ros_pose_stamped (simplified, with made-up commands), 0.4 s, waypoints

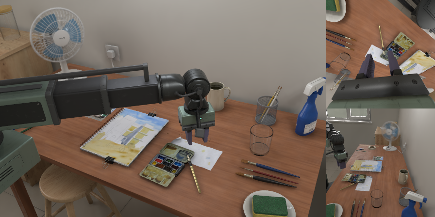R 420 -505 207, 0 0 -100, -65 76 0, 35. Camera -287 -833 839, 71 44 -56, 49 -87 -6
pose: {position: {x: 0.4198, y: -0.5047, z: 0.2075}, orientation: {x: -0.344, y: 0.939, z: 0.000, w: 0.001}}
gripper: {position: 0.0353}

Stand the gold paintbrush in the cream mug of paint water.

pose: {position: {x: 0.4199, y: -0.5046, z: 0.1095}, orientation: {x: -0.344, y: 0.939, z: 0.000, w: 0.001}}
gripper: {position: 0.0357}
